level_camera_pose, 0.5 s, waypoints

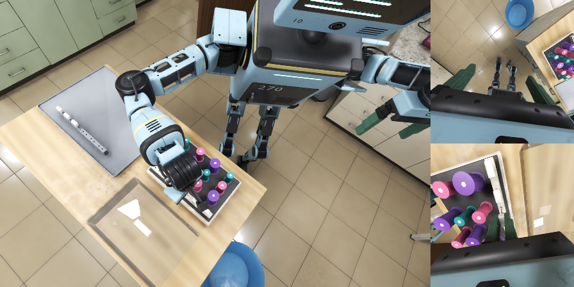R -3 700 190, 4 100 4, -63 6 -78, 11. L 475 408 277, 0 100 0, -100 0 1, 110. Base. Camera 1692, 12 88 46, 99 -13 0
R499675298504600504437506422011 L619602319500600500400500501110 B500500500

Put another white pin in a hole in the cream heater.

R499678298504600504437506422000
